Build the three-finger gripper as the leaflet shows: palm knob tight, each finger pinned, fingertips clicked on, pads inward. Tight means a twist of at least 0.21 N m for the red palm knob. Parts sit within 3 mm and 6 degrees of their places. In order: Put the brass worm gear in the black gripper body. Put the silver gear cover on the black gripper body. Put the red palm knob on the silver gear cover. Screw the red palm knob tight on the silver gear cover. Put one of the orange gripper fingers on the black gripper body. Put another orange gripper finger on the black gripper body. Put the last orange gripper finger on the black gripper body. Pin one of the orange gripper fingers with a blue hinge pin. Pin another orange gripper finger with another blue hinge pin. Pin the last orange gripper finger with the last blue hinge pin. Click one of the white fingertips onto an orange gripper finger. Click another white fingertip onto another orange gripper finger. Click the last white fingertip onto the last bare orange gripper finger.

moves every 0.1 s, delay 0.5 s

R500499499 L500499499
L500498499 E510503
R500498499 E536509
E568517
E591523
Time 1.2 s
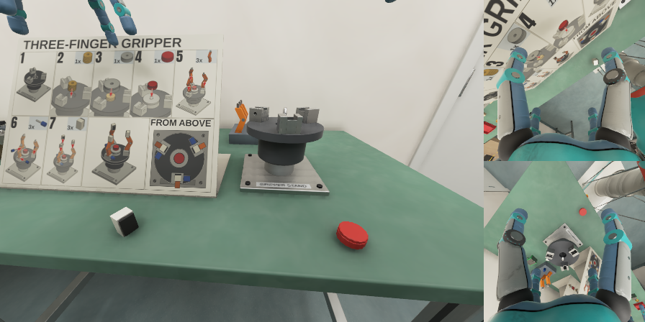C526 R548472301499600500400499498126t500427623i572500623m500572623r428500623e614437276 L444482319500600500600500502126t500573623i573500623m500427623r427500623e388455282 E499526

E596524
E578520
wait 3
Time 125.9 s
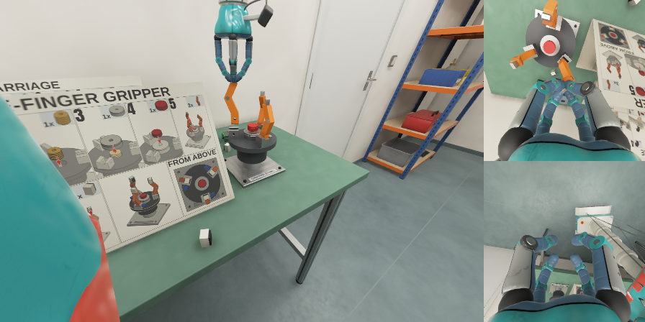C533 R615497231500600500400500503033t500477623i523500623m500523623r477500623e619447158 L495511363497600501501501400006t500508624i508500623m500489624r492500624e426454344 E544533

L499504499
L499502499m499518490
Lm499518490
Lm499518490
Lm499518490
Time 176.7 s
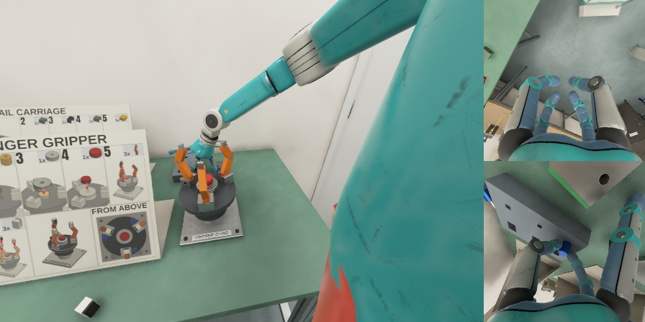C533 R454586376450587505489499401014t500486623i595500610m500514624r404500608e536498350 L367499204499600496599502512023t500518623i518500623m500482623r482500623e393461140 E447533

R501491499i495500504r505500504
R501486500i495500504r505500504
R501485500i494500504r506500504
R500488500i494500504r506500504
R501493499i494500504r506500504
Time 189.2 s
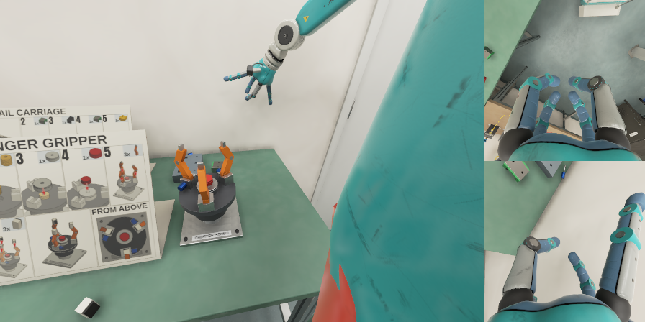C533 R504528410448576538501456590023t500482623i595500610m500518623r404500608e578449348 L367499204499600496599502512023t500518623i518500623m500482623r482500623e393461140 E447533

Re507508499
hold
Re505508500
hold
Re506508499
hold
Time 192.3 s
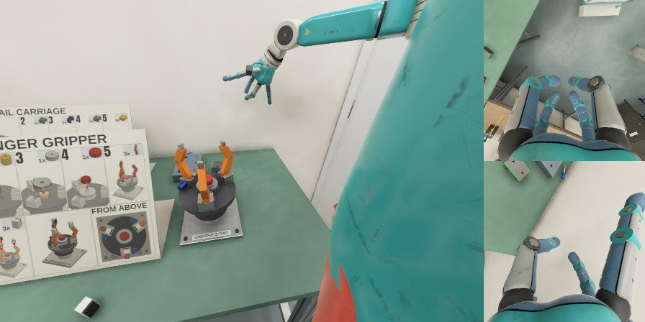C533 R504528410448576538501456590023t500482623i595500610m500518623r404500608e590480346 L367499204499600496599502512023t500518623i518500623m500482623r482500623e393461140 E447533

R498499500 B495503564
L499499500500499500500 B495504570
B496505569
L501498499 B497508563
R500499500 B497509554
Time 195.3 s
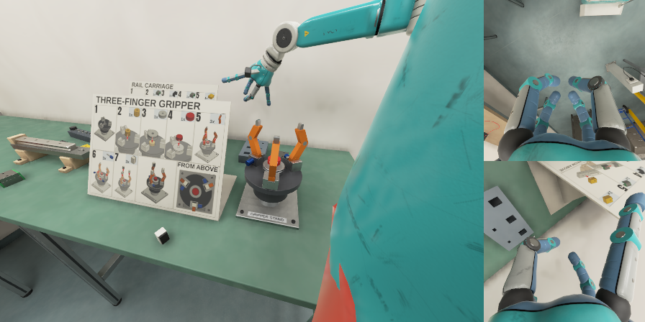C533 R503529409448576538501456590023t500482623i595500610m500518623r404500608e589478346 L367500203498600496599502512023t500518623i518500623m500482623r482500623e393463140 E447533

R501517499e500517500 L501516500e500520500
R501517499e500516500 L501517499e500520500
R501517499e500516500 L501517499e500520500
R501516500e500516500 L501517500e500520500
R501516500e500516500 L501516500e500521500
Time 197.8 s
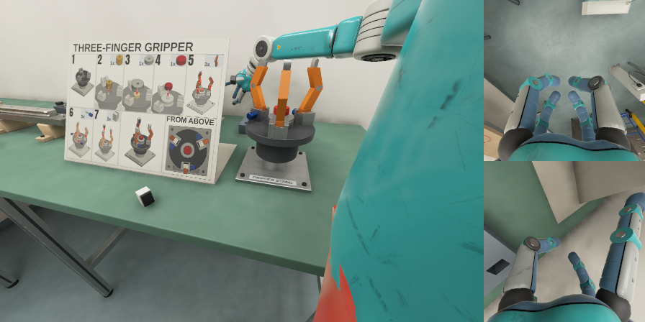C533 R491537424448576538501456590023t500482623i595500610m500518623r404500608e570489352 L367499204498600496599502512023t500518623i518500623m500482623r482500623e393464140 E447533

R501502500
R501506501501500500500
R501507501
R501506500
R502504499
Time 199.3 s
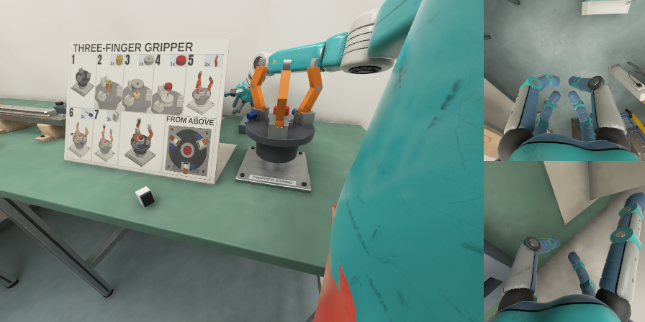C533 R491546427448576539501455589023t500482623i595500610m500518623r404500608e566494352 L367499204499600496599502512023t500518623i518500623m500482623r482500623e393464140 E447533

R501498496
R501498496
R500498497
R499497500
R497494502
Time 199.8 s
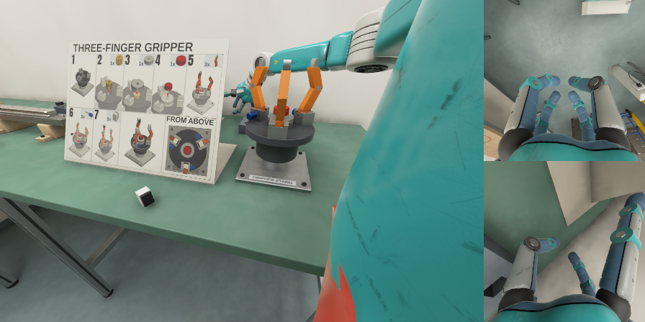C533 R492546425448576539501455589023t500482623i595500610m500518623r404500609e568494351 L367499204499600496599502512023t500518623i518500623m500482623r482500623e393464140 E447533

R497490502
R498485500
R501481499497501501500
R504480498494503503500
R508483495489506505500
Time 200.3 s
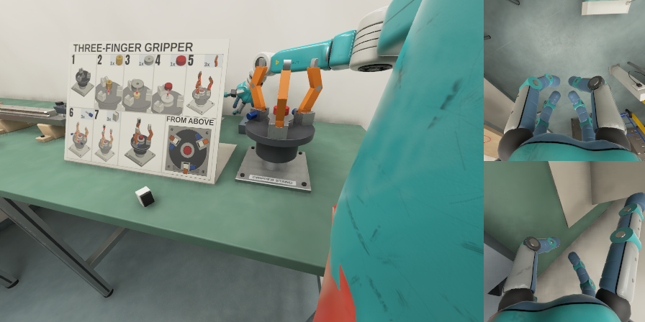C533 R492546423448576539501455589023t500482623i595500610m500518623r404500609e569493351 L367499204499600496599502512023t500518623i518500623m500482623r482500623e393464140 E447533

R512486492484508506500
R514486491482510507500
R515487490482510508500
R515487490482510508500
R514486491482510507500
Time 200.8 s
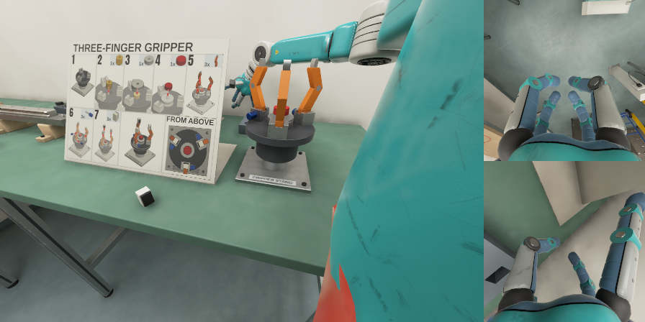C533 R491538424447577536504459591023t500482623i595500610m500518623r404500609e570490352 L367499204499600496599502512023t500518623i518500623m500482623r482500623e393464140 E447533

R514487491482510507500
R514488492483509507500
R509492495489505505500
hold
hold
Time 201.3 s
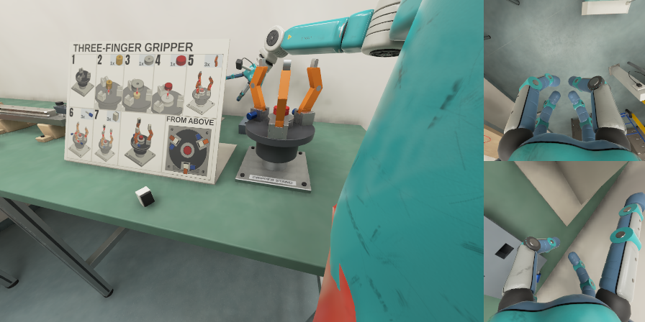C533 R498532419442578521523492597023t500482623i595500610m500518623r404500609e575486351 L367499204499600496599502512023t500518623i518500623m500482623r482500623e393464140 E447533

hold
R493503507506495497500
R485508514513490495500
R479510517516488494500
R480510517516487493500
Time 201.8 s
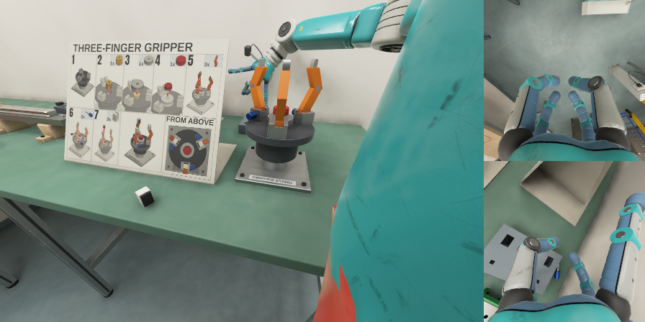C533 R503528415436576510534517592023t500482623i595500610m500518623r404500609e578485350 L367499204499600496599502512023t500518623i518500623m500482623r482500623e393464140 E447533

R483510516515488494500
R486511513513490495500
R492513508508494497500
R498513503
R501508500501500500500
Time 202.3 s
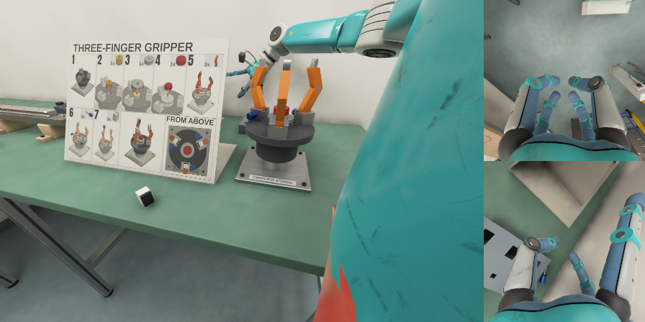C533 R497531420439578514524501597023t500482623i595500610m500518623r404500609e570487352 L367499204498600496599502512023t500518623i518500623m500482623r482500623e393464140 E447533

hold
hold
hold
R501501499
R501504499
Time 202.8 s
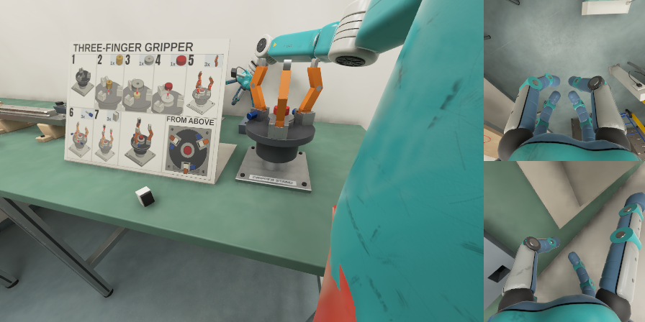C533 R491539426443580520508482598023t500482623i595500610m500518623r404500609e560491354 L367499204499600496599502512023t500518623i518500623m500482623r482500623e393464140 E447533

R501506499
R501506499
R502504498
R503501498
R504499497
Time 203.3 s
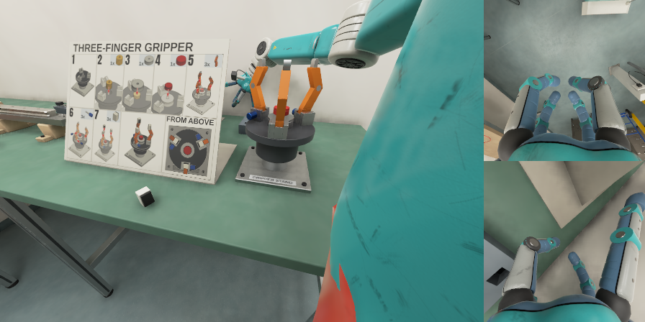C533 R491540426443579520509481598023t500482623i595500610m500518623r404500609e560491353 L367499204499600496599502512023t500518623i518500623m500482623r482500623e393464140 E447533

R505499496
R504498496
R503498496
R503498496
R504498496
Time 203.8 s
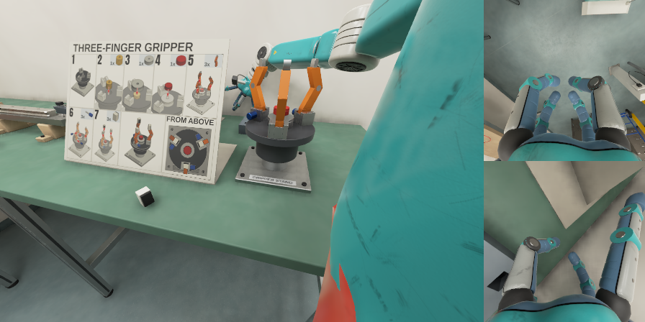C533 R492543425443579520509481598023t500482623i595500610m500518623r404500609e560493353 L367499204499600496599502512023t500518623i518500623m500482623r482500623e393464140 E447533

R505497497
R506498498
R506499498
R506498498
R507498498
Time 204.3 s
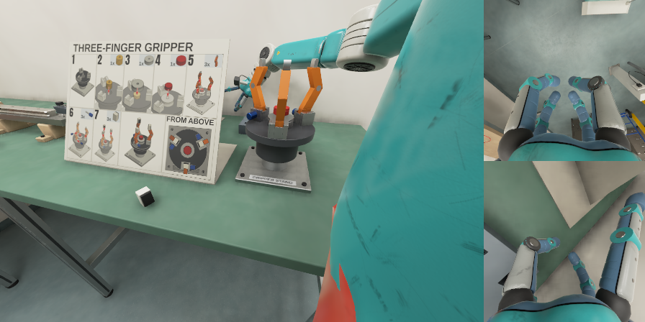C533 R494544423443579520509481598023t500482623i595500610m500518623r404500609e564493352 L367499204499600496599502512023t500518623i518500623m500482623r482500623e393464140 E447533

R509498498
R509498497
R508498497
R508499498
R508498498
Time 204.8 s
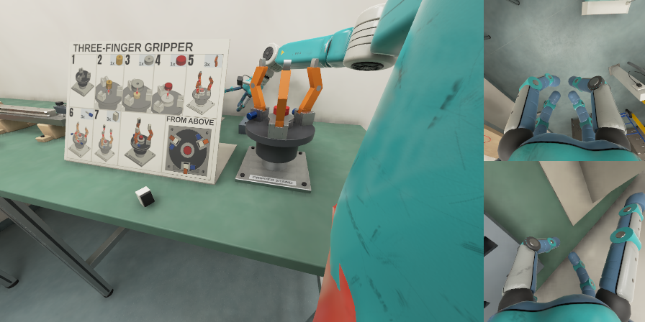C533 R497543423443579520509481598023t500482623i595500610m500518623r404500609e567493352 L367499204499600496599502512023t500518623i518500623m500482623r482500623e393464140 E447533

R508498497
R508498497
R509499497
R508498498
R507498499
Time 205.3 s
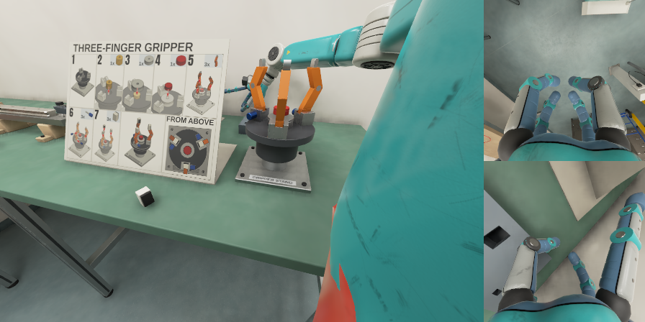C533 R501543422443579520509481598023t500482623i595500610m500518623r404500609e571492351 L367499204499600496599502512023t500518623i518500623m500482623r482500623e393464140 E447533

R505497500r499500499
R501496501
R498494503
R497489503
R499484502
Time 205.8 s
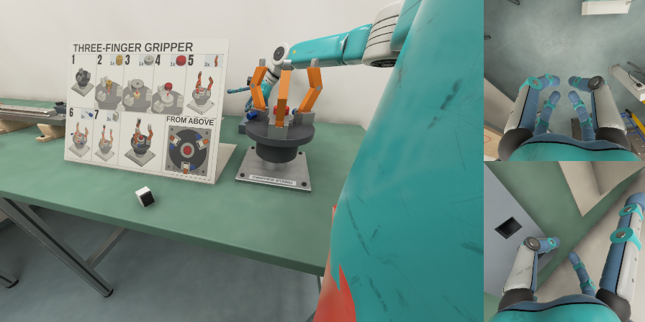C533 R505543421443579521509481598023t500482623i595500610m500518623r404500609e575491350 L367499204499600496599502512023t500518623i518500623m500482623r482500623e393464140 E447533

R502480499498502501500
R505478495494504502500
R512480489488509505500
R517483484483514507500
R520485482481516507500
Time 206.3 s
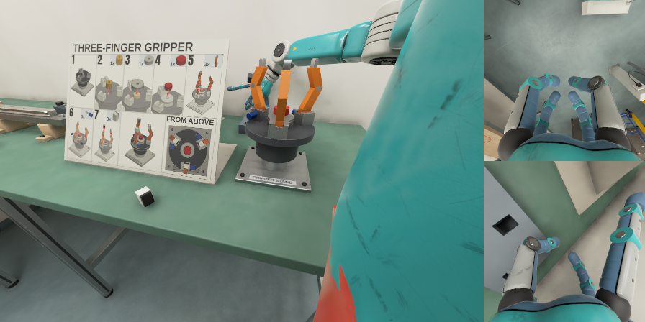C533 R505540422443579520509481598023t500482623i595500610m500518623r403500608e575490350 L367499204499600496599502512023t500518623i518500623m500482623r482500623e393464140 E447533

R519486483482515507500
R511491490489509505500e513497494
R504496497
R500499500499500500500
hold
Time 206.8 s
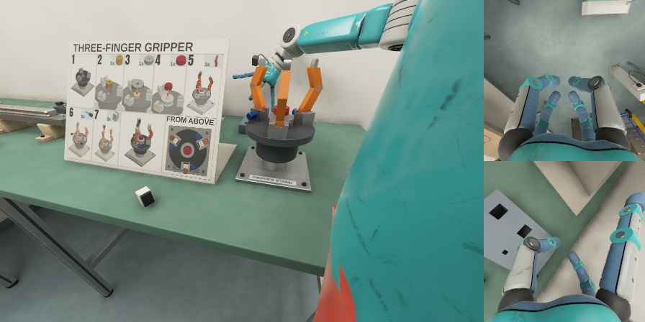C533 R510531417439578514525502597023t500482623i595500610m500518623r403500608e581484349 L367499204499600496599502512023t500518623i518500623m500482623r482500623e393464140 E447533

hold
R497503507508494496500
R493508515516487492500
R490511517519485491500
R491512515517486491500
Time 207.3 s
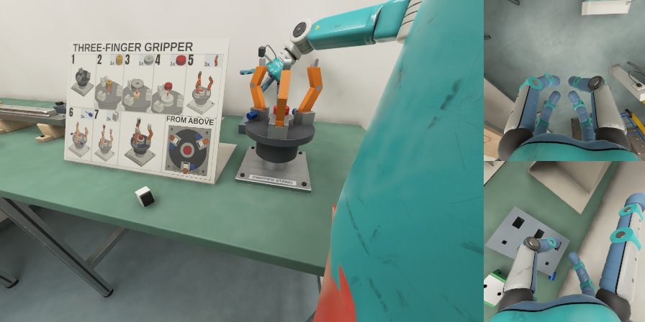C533 R514528413437577510535517592023t500482623i595500610m500518623r403500608e587482347 L367499204499600496599502512023t500518623i518500623m500482623r482500623e393464140 E447533

R496513509511492494500
R499513503
R501508500501500500500
hold
hold
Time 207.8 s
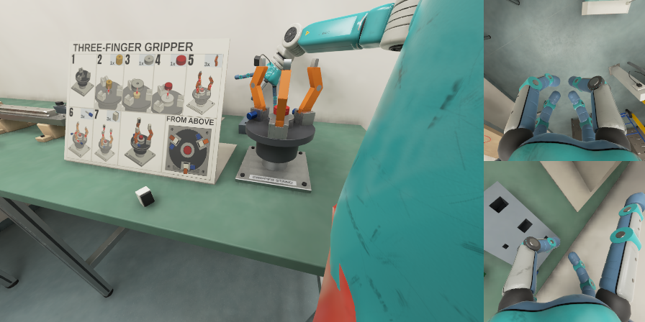C533 R511533419443580517519493598023t500482623i595500610m500518623r403500608e582484349 L367499204499600496599502512023t500518623i518500623m500482623r482500623e393464140 E447533

hold
hold
R501501500
R501503500
R500504499
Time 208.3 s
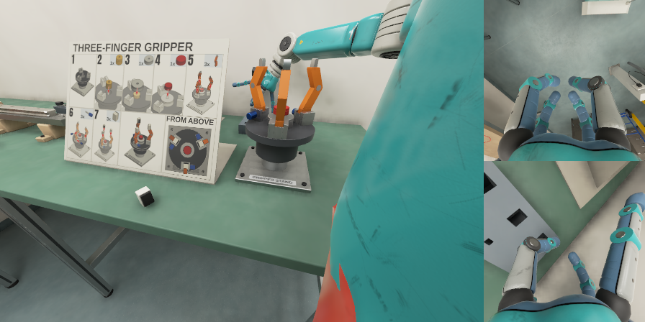C533 R510538421445581520514486598023t500482623i595500610m500518623r403500608e579487350 L367499204499600496599502512023t500518623i518500623m500482623r482500623e393464140 E447533

R500503499
R501503499
R501502500
R500501500
hold
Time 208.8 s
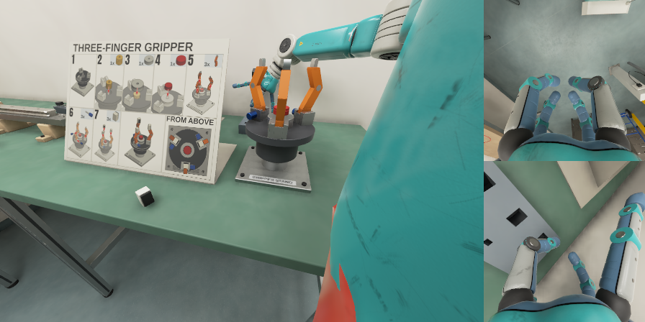C533 R510539421444581520514486598023t500482623i595500610m500518623r403500608e579488350 L367499204499600496599502512023t500518623i518500623m500482623r482500623e393464140 E447533

Rr501500501
hold
hold
hold
R502499498r502500501
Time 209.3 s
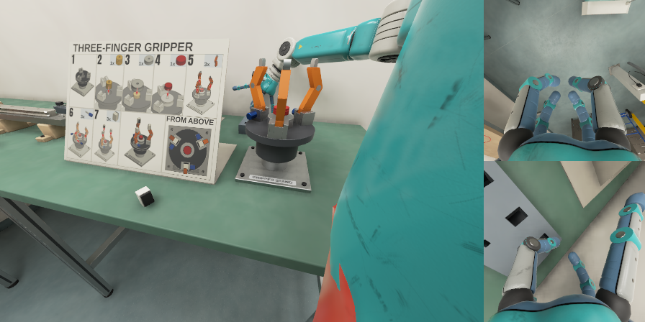C533 R510541421445581520514486598023t500482623i595500610m500518623r403500608e578489350 L367499204499600496599502512023t500518623i518500623m500482623r482500623e393464140 E447533

R504499497
R505500497r502500501
R506500497r502500502
R506500497
R506499497
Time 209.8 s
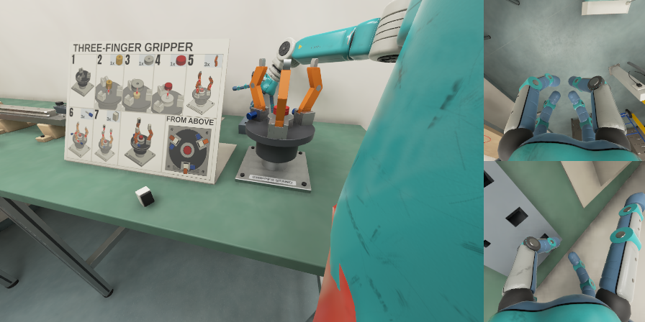C533 R510541421445581520514486598023t500482623i595500610m500518623r403500608e578489350 L367499204499600496599502512023t500518623i518500623m500482623r482500623e393464140 E447533

R506499496
R506499496r499500500
R506499496499500500500
R506499497r498500498
R506498497r499500499
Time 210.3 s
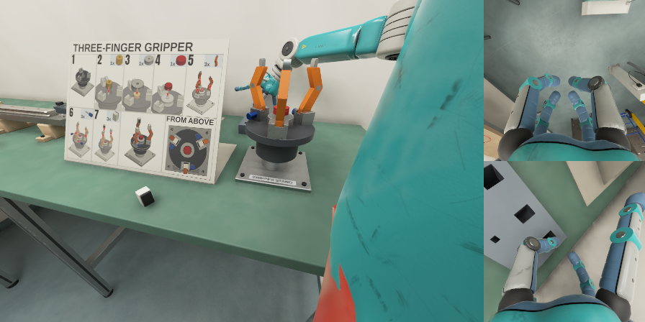C533 R512541419445581520514486598023t500482623i595500610m500518623r406500610e581488349 L367499204499600496599502512023t500518623i518500623m500482623r482500623e393464140 E447533

R505497496
R503497496r497500497
R502498497
R501498497
R500498497r498500498
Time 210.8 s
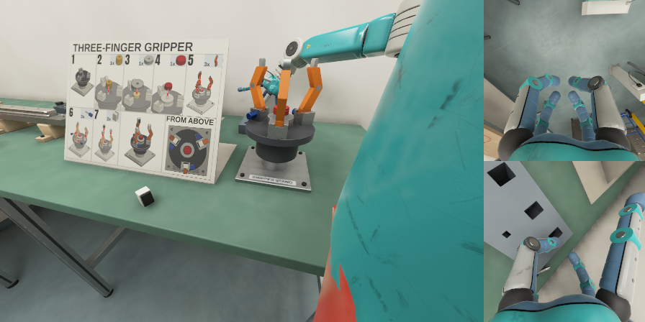C533 R515541418445581519514487598023t500482623i595500610m500518623r406500610e584487348 L367499204499600496599502512023t500518623i518500623m500482623r482500623e393464140 E447533

R500497497r498500498
R501496497
R501495498
R500494499
R500489499r498500498
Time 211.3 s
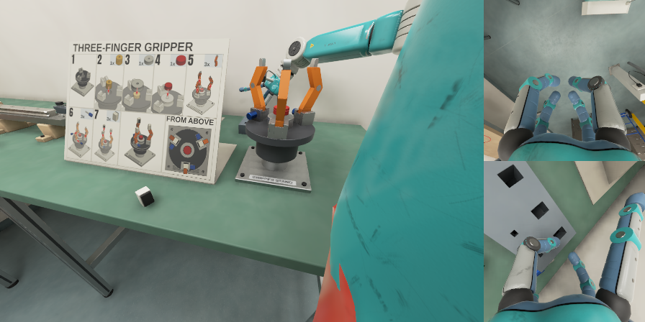C533 R517541416445581519514486598023t500482623i595500610m500518623r406500610e586486347 L367499204499600496599502512023t500518623i518500623m500482623r482500623e393464140 E447533

R501484499500500501500
R504484497497504502500
R507486495494509504500r498500498
R511490494491514508500
R513494493488518510500
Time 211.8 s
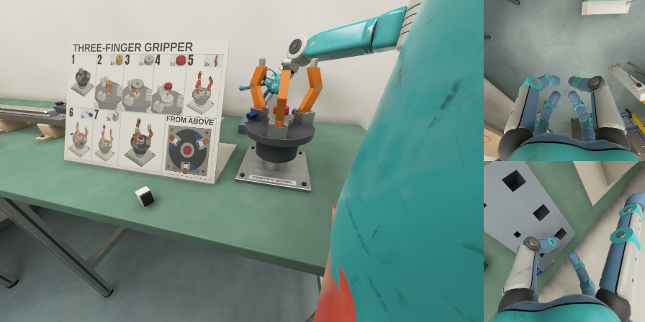C533 R516539415445581519514487598023t500482623i595500610m500518623r406500611e587485346 L367499204499600496599502512023t500518623i518500623m500482623r482500623e393464140 E447533

R514496492487520510500r498500498
R514496492486520510500
R514496492486520511500r498500498
R515496493487520511500r498500498
R515496492487520511500r498500498
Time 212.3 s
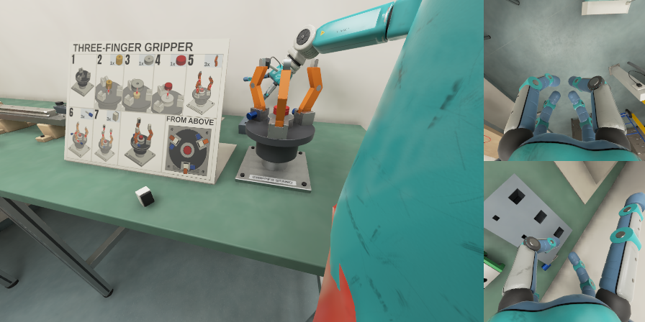C533 R520533413441578520530499595023t500482623i595500610m500518623r407500612e592480345 L367499204499600496599502512023t500518623i518500623m500482623r482500623e393464141 E447533

R514496492486519510500
R514496492486519510500
R513496493488519510500r496500497
R508497495492512506500
hold
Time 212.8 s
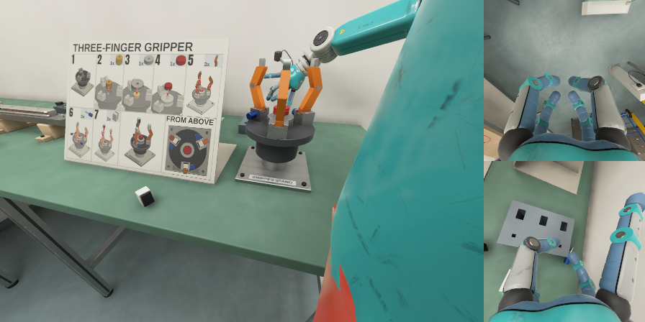C533 R528531409435572524560530574023t500482623i595500610m500518623r409500613e601475339 L367499204499600496599502512023t500518623i518500623m500482623r482500623e393464140 E447533

R500498500r497500497
Rr497500497
R499498500501499500500r497500497
R491498505506492496500r498500498
R482498510511485493500
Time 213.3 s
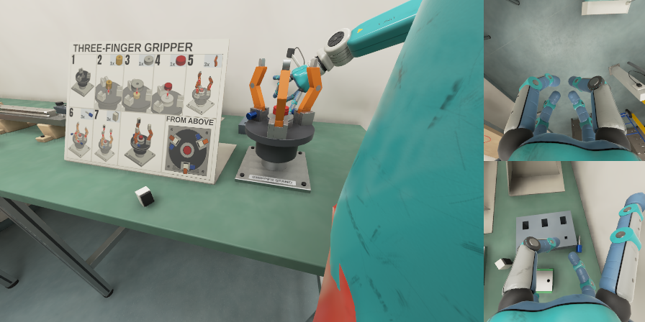C533 R533530407432567529571553546023t500482623i595500610m500518623r407500612e607471334 L367499204498600496599502512023t500518623i518500623m500482623r482500623e392464141 E447533

R476498513514482491500
R476498513514481490500r498500498
R477497513514481490500r498500498
R477497513514481491500r498500498
R476498513514481491500
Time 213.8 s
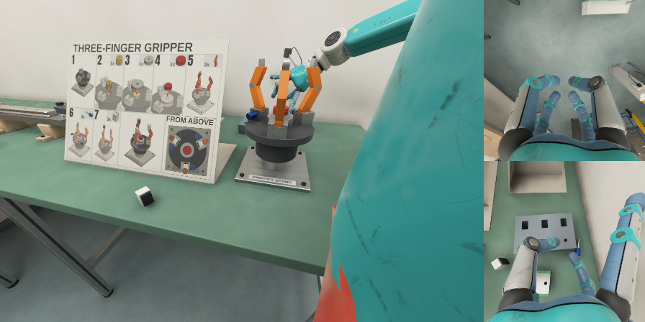C533 R530530408432568528569547555023t500482623i595500610m500518623r407500612e606471335 L367498204498600496599502512023t500518623i518500623m500482623r482500623e392464141 E447533

R476498513514481491500
R476497512514481490500
R477497512514481490500
R478499512515481491500
R479502511513482492500
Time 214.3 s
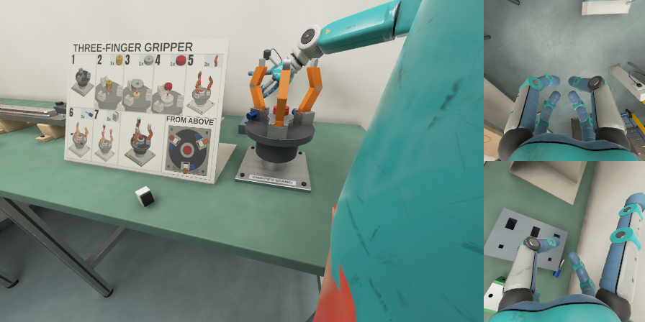C533 R517530415435573522549518585023t500482623i595500610m500518623r409500613e594478343 L367499204498600496599502512023t500518623i518500623m500482623r482500623e393464140 E447533

R485506508508489494500
R491510506504496497500
R496513504
R498513502
R499507501
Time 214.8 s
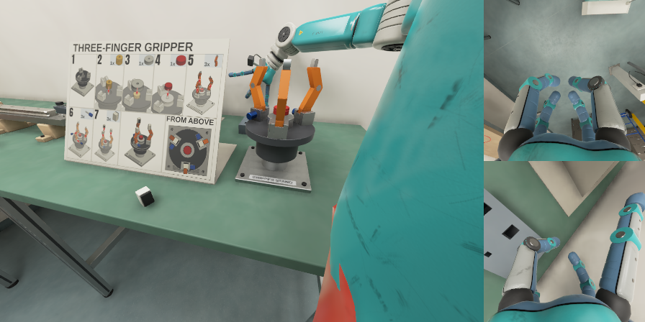C533 R504531421441578521516486598023t500482623i595500610m500518623r410500614e579484350 L367499204498600496599502512023t500518623i518500623m500482623r482500623e393464140 E447533

hold
R501498500
hold
hold
R501501499
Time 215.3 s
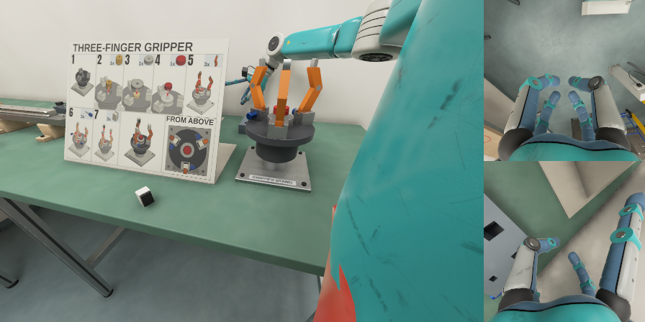C533 R500537424443579521509481598023t500482623i595500610m500518623r410500614e570488352 L367499204498600496599502512023t500518623i518500623m500482623r482500623e393464140 E447533

R502504498
R502506498
R502506498
R502506498
R501505498500499501500
R502504498
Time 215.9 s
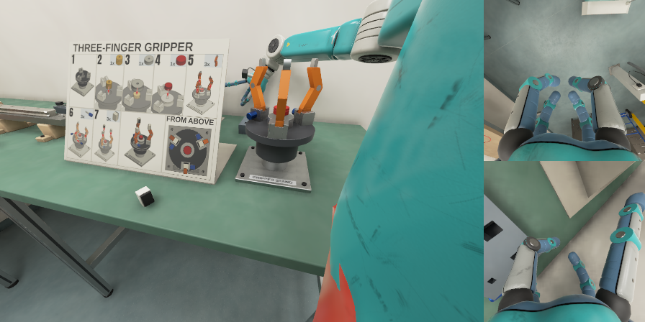C533 R500539424443579521509481598023t500482623i595500610m500518623r410500614e570489352 L367499204499600496599502512023t500518623i518500623m500482623r482500623e393464140 E447533

R503503498
R504500498
R504499497
R505498497499501500500
R506498498
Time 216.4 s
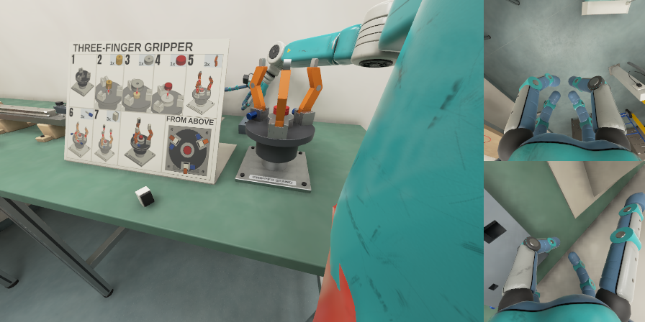C533 R501542423442579521509481598023t500482623i595500610m500518623r410500614e571491351 L367499204499600496599502512023t500518623i518500623m500482623r482500623e393464140 E447533

R506498498499501500500
R506498498498501501500
R506497498
R506497498499501501500
R506498498499501500500
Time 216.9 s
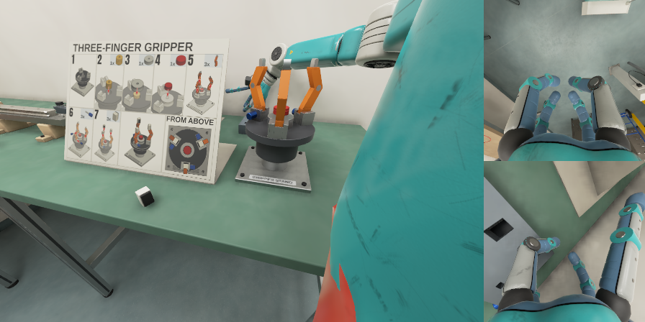C533 R503543422442579520509482598023t500482623i595500610m500518623r410500614e573491351 L367499204499600496599502512023t500518623i518500623m500482623r482500623e393464140 E447533

R506499499498501500500
R506498499498501501500
R506498499499501501500
R506498499499501501500
R506498499
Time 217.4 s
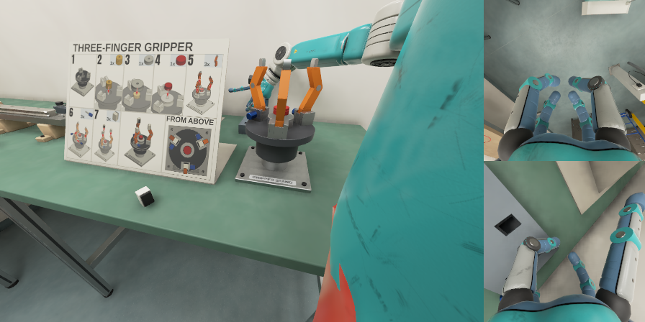C533 R506543421442579519511484598023t500482623i595500610m500518623r410500614e575491350 L367499204499600496599502512023t500518623i518500623m500482623r482500623e393464140 E447533

R504497499499501500500
R501497500499501500500
R499497502
R498495502
R498489501
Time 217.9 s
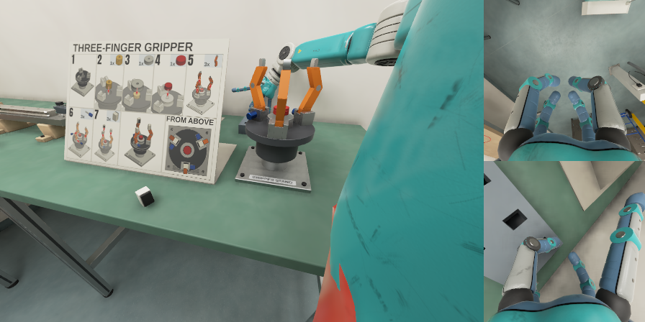C533 R509543421441579518513487598023t500482623i595500610m500518623r410500614e577490350 L367499204499600496599502512023t500518623i518500623m500482623r482500623e393464141 E447533

R499483500
R501479500
R502479499499501501500
R507483496496507503500
R514489492492513506500
